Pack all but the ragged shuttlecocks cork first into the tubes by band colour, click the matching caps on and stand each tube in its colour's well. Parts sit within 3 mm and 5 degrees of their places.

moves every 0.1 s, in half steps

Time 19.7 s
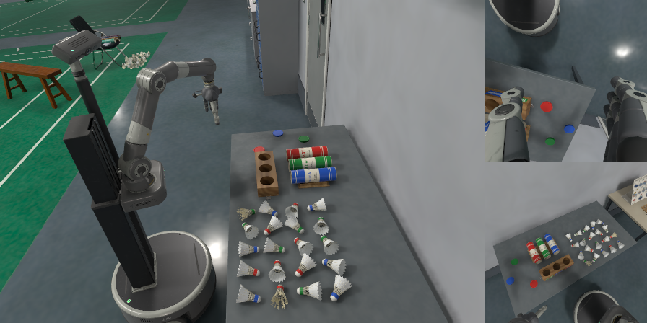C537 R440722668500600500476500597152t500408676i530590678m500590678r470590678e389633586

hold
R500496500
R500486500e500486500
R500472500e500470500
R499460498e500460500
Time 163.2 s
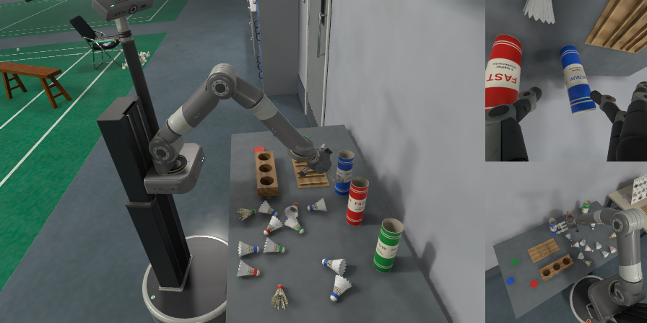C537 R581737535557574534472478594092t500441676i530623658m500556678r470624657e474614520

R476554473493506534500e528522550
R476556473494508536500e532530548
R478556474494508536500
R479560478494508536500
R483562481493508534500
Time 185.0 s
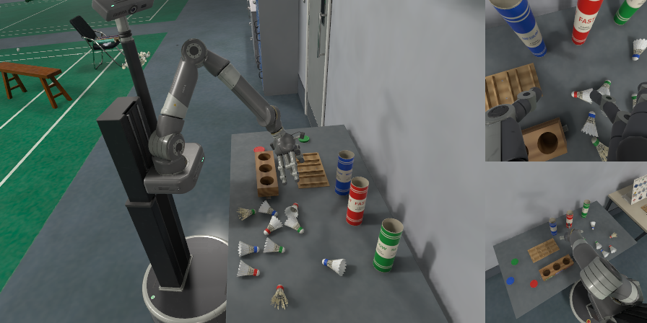C537 R540733542541590483464498407091t500442676i530624657m500556678r470624657e442607581

R407544477504514537500
R409546475504514537500
R410550474505514539500
R411552476506514536500
R413556475506516536500
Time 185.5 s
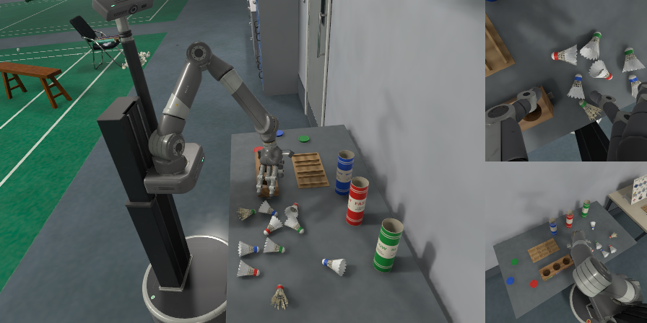C537 R514746536507599485454490412091t500442676i530624657m500556678r470624657e446611585

R416560477504514537500
R423564478506514536500
R446566485507512532500
R473562490505510526500
R490542495501506516500
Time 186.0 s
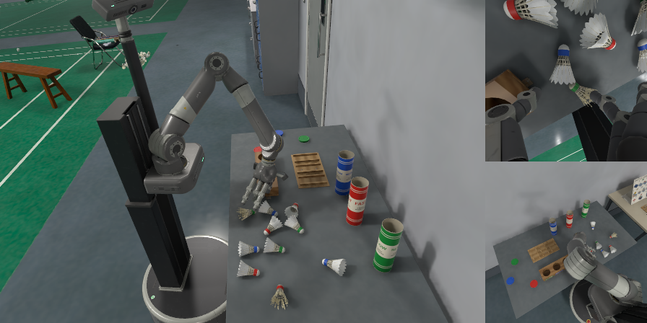C537 R499763531478597490448479417091t500442676i530624657m500556678r470624657e462624585

R495518498
R497504499
hold
hold
hold
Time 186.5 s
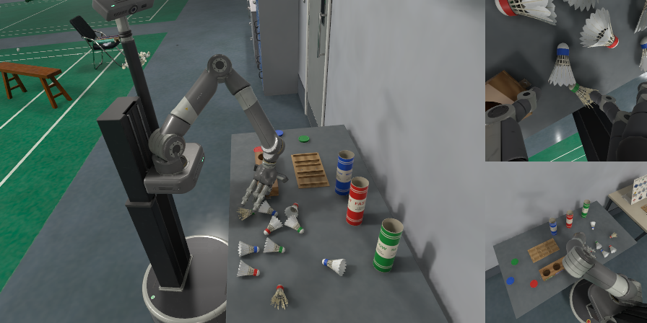C537 R499764531477597490448479417091t500442676i530624657m500556678r470624657e465626585

R501528497t500503500m500497500
R501556497t500512500m500489500
R503558497m500488500
R501542497500500500500t500511500m500488500
R499522498t500511500m500488500
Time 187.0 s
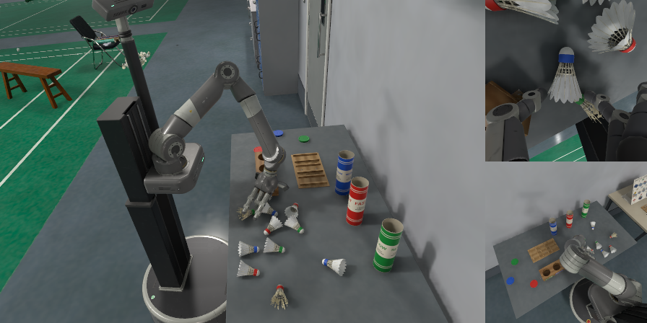C537 R499776531476596490448478417067t500453676i530624657m500544678r470624657e471634584

R500508500t500512500m500488500
Rt500501500m500499500
Rt500502499i500497503m500495498r500497503
Ri500493506m500493498r500493506
Rt500504499i500493506m500492498r500493506
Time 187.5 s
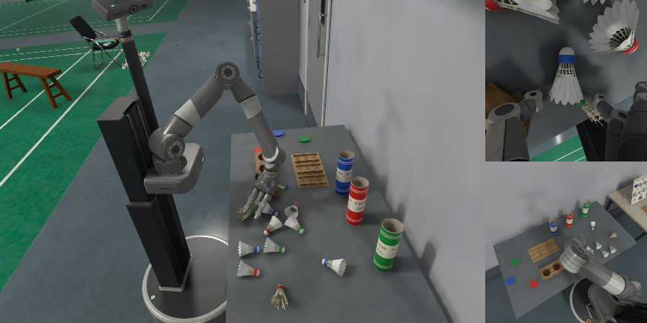C537 R499777531476597490448479417063t500455676i530620661m500541678r470620661e472634584

Ri500492506m500493499r500492506
Ri500492506r500492506
Ri500492506r500492506
Ri500493505r500492505
hold
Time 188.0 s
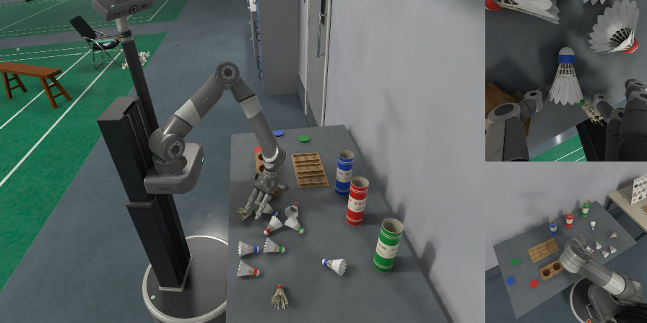C537 R499777531476597490448479417062t500455676i530610669m500540678r470608669e472634584

hold
R500494500m500494500r500498501
R502466499504504501500
R504436501508510499500
R518428502516518499500
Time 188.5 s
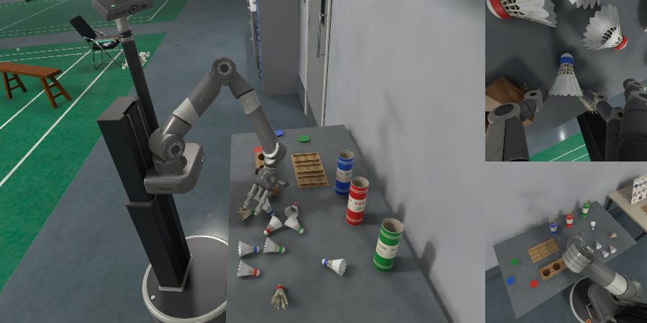C537 R500767531477597495444483419062t500455676i530608670m500541678r470606670e469629582

R535436503523524500500
R548444504524526502500
R551448507526526502500
R552450509526526502500t500505500i500499500m500494499
R553452507525528500500t500505500m500495499
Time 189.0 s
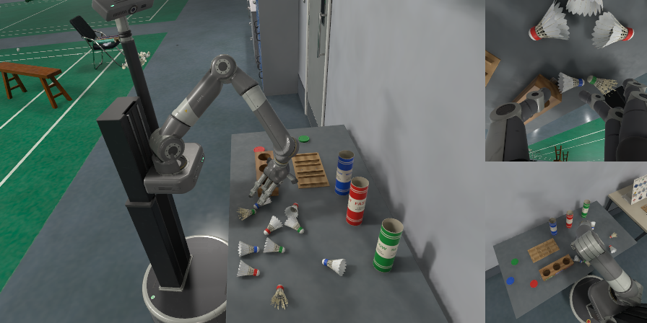C537 R513752534478595523426499433051t500460675i530607670m500534677r470606670e472620567

R551458506525526500500t500506501i500517487m500496501r500519486
R529476505m500497501
R509494501t500504500m500498501
Rt500501500m500499500
Rt500504499i500499501m500495499r500499501
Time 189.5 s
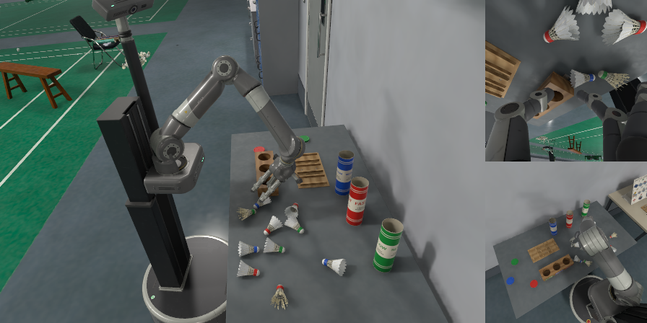C537 R519748535481592533420505440042t500465676i530624657m500530678r470624657e474619560

Rt500503500i500501499m500499500r500501500
R495502487497496499500t500494500m500509500
R485504458492486494500t500484500m500519500
R476506430487478492500t500476500m500526500
R470506413482472491500t500480500m500520500
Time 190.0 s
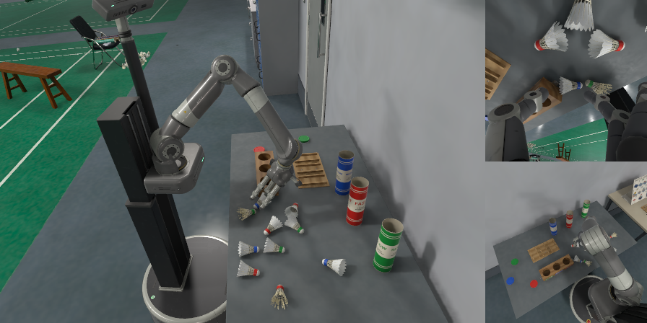C537 R515749523481595524428503430075t500451676i530625657m500549678r470625657e474618559

R468506407480470490500
R470504407479470488500
R467504406479470488500
R467506406480470490500
R467508406478470491500
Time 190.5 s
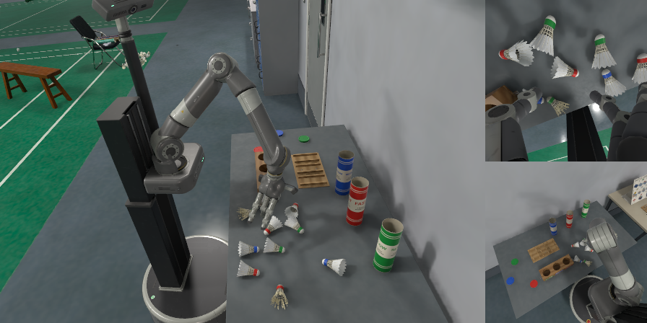C537 R506751497488599502451496413091t500442676i530625657m500556678r470625657e472614554

R467512406477470489500
R468520407479470488500
R469530411479470488500
R473542429480472490500
R484552459482476491500
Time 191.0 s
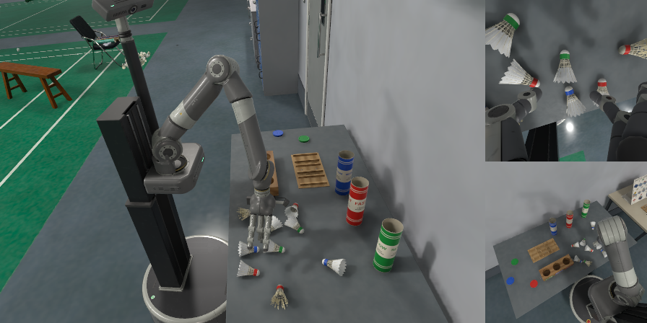C537 R499759474500598482476483404091t500442676i530625657m500556678r470625657e473612541

R492548484487484494500
R496528495492492496500
R498510501
hold
hold
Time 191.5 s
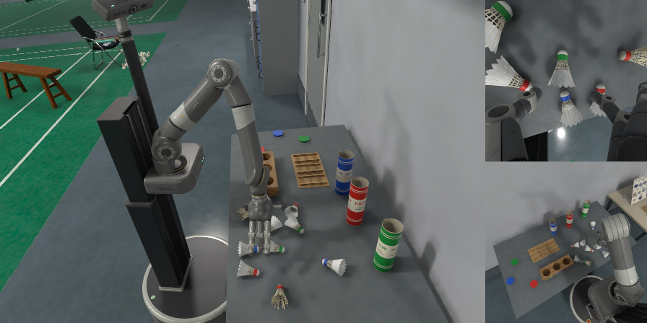C537 R498765473503597478481479404091t500442676i530625657m500556678r470625657e474613535

hold
R502528499499500498500t500508500m500492500
R502554499t500512500m500488500
R502556499t500512500m500488500
R501544502t500511500m500488500
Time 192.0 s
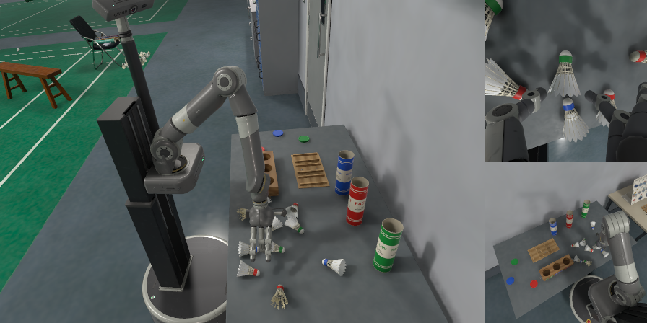C537 R499775473504597477481478404069t500452676i530625657m500545678r470625657e478617528

R499522503t500511500m500488500
R500506500t500512500m500488500
Rt500501500m500499500
Rt500502499i500497503m500494498r500497502
Ri500493506m500492498r500494505
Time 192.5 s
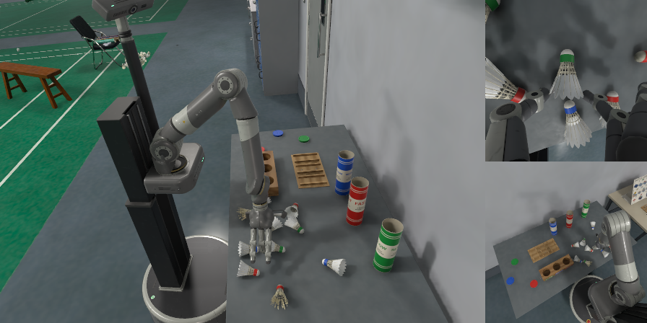C537 R499777473504597477481478404059t500457676i530624658m500540678r470623658e479619525

Rt500504499i500493506r500493506
Rt500505499i500492506r500492506
Ri500492506r500492506
Ri500492506r500492506
Ri500492505r500492505
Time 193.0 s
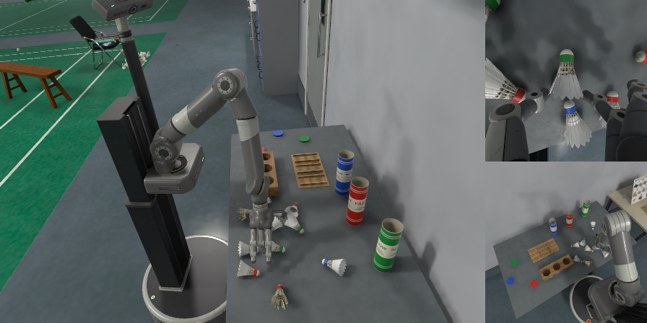C537 R499777473504597477481478404059t500457676i530612667m500539678r470612667e479619525

R500494500
R502466499497496503500
R506436498494490506500i500497502r500498501
R525428498491484512500e487490598
R544434491487478517500e498510598
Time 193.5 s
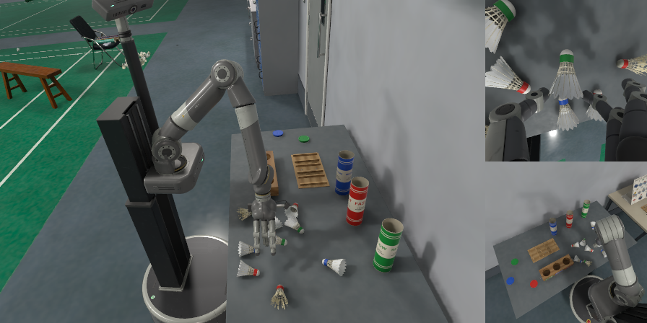C537 R502763472501596473491473404059t500457676i530606671m500539678r470606670e476616539

R557442487482474521500e507528599
R564444488482474521500e511538587
R567446487482474521500
R569450484482474521500
R571452484482474521500
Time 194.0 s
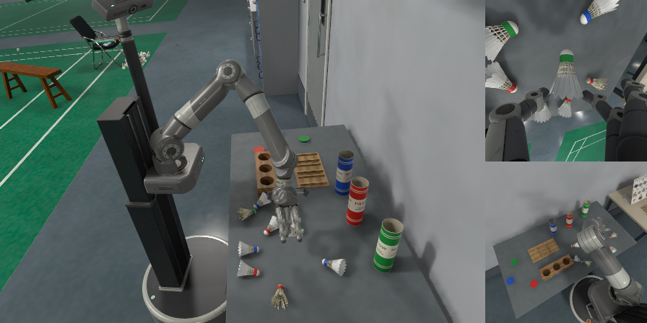C537 R520748468492590457521459411059t500457676i530605671m500539678r470606670e479624559

R571452484482472521500
R569454484482472521500
R569456486482474521500
R571456486483474519500
R571456484483472519500
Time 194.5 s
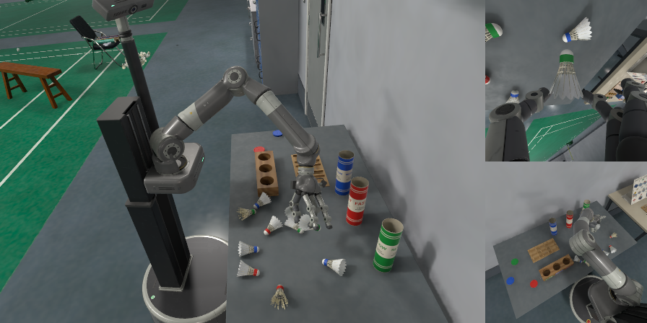C537 R539735464489580441552454428059t500457676i530605671m500539678r470606670e483634565

R570456482483474519500
R571458484481474519500
R571458486481472519500
R571460486484472520500
R571460484483474519500
